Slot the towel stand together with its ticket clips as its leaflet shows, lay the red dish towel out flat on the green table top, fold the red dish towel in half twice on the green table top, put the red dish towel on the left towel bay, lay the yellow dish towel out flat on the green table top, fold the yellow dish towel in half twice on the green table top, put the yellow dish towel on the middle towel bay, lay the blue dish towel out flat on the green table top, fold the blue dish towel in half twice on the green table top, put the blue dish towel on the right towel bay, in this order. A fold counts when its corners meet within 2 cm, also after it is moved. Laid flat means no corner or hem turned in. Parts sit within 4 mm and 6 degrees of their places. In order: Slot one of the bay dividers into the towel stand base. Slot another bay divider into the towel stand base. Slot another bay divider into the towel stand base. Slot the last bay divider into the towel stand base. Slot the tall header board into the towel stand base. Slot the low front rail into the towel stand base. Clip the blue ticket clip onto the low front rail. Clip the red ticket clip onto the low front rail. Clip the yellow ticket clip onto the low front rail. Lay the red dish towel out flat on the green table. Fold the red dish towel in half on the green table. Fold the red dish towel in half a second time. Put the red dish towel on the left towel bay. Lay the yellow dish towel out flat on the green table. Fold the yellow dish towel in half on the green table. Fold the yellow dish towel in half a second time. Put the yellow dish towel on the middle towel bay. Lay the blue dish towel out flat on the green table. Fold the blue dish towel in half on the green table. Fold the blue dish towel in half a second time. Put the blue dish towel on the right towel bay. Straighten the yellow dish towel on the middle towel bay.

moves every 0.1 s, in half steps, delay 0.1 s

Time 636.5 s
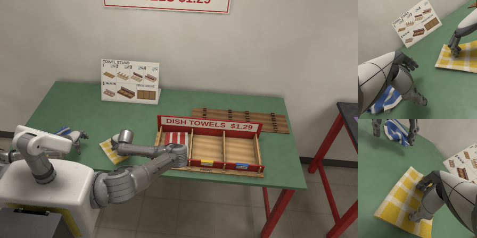C544 R414839524499600501440499580076t511505634i524597635m506597635r489591632e503769457 L364825523511598516489517402092t510504634i525395636m507395636r488394632e271778459

R493504480502528501500
R493504480502528501500
R490504481502528501500
R489506482500528500500
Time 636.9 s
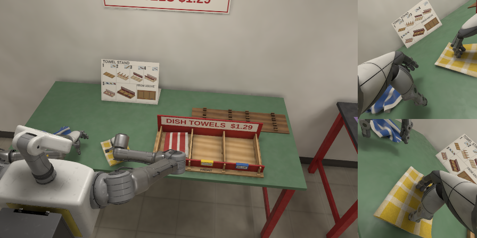C544 R413839520500600501458499591076t511505634i524597635m506597635r489591632e501777453 L364825523511598516489517402092t510504634i525395636m507395636r488394632e271778459

R488504481500528500500
R488504481502528501500
R489504482502528501500
R488504484502528501500
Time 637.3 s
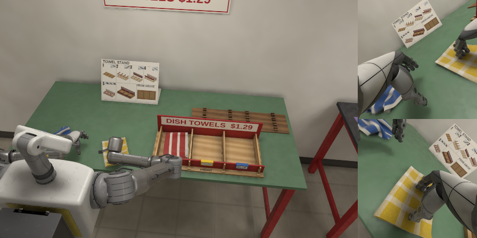C544 R411839517500600501476499597076t511505634i524597635m506597635r489591632e497784452 L364825523511598516489517402092t510504634i525395636m507395636r488394632e271778459

R486504485502528501500
R486504485502528501500
R484504484500528500500
R485504487501526498500
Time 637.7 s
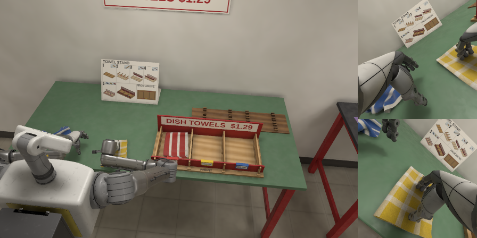C544 R408839514500600501496499600076t511505634i524597635m506597635r489591632e491790450 L364825523511598516489517402092t510504634i525395636m507395636r488394632e272778459

R486504485503524499500
R488504481502520501500
R491504476500514500500
R494504474
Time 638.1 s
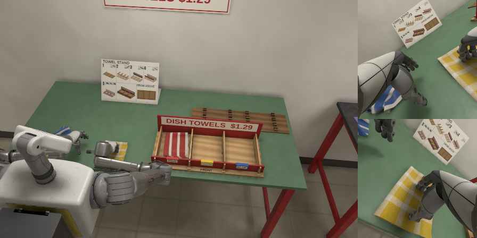C544 R405839511500600501512499599075t511506634i524597635m506597635r489591632e484795449 L363825523511598516489517402092t510504634i525395636m507395636r488394632e272778459

R495504472
R497504473
R500504477
R499504481
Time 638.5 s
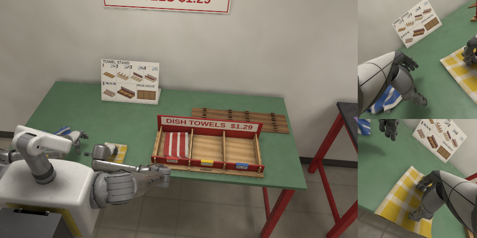C544 R404839507500600501514499599074t511507634i524597635m506597635r489591632e483797447 L363825523511598516489517402092t510504634i525395636m507395636r488394632e271778459

R500504488
hold
hold
Rt499493499i500503500m500505500r500508500
hold
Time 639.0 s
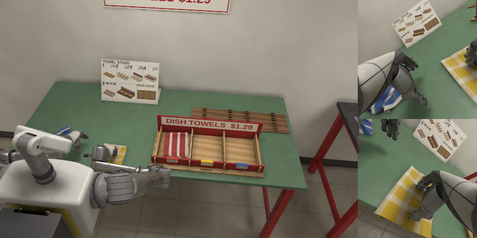C544 R404839505500600501514499599074t511507634i524597635m506597635r489591632e483798446 L363825523511598516489517402092t510504634i525395636m507395636r488394632e271778459

Ri500503500r500508500
Ri500503500r500506500
hold
hold
